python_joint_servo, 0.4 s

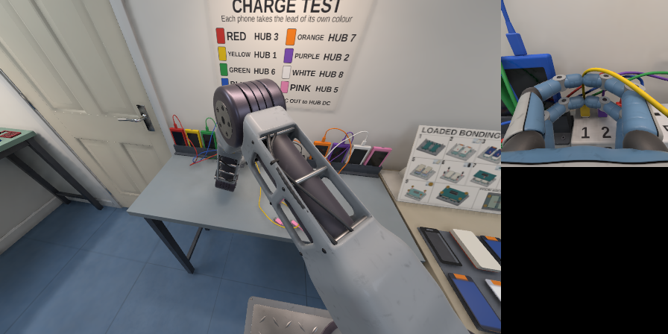R joints -39 62 97 -139 75 -101, 955 357 944, 100 0 1, 0 -100 -4, 0, tips 19 -9 131, 18 6 131, -18 7 131, -18 -8 130. Torso joints 438. Base. Head 9 42. Camera 281 202 1415, 73 11 -67, 15 -99 0
arm.servo_j([-0.689, 1.087, 1.694, -2.418, 1.306, -1.770])
arm.gripper.move(0.000)
arm.move_thumb(0.019, -0.009, 0.131)
arm.move_index(0.018, 0.006, 0.131)
arm.move_middle(-0.018, 0.007, 0.131)
arm.move_ring(-0.018, -0.008, 0.130)
torso.move(0.438)
base.move(0.000, 0.000, 0.000)
head.move(0.151, 0.740)

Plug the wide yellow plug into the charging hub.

arm.servo_j([-0.690, 1.094, 1.690, -2.416, 1.304, -1.771])
arm.move_thumb(0.019, -0.003, 0.127)
arm.move_index(0.018, -0.004, 0.125)
arm.move_middle(-0.018, -0.001, 0.126)
arm.move_ring(-0.018, 0.000, 0.125)
head.move(0.150, 0.740)
